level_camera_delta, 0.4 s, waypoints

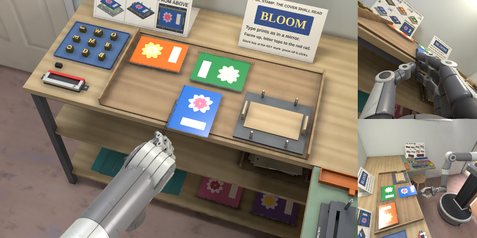R -77 1282 841, 32 0 95, 81 -52 -27, 8, tips 0 -16 175, 30 5 176, 0 16 179, -30 6 176. Base. Camera 1303, -1 81 59, 100 1 0

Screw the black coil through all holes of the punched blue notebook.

R500501500531499594492t500508497i500500500m500492497r500501500 B500500500
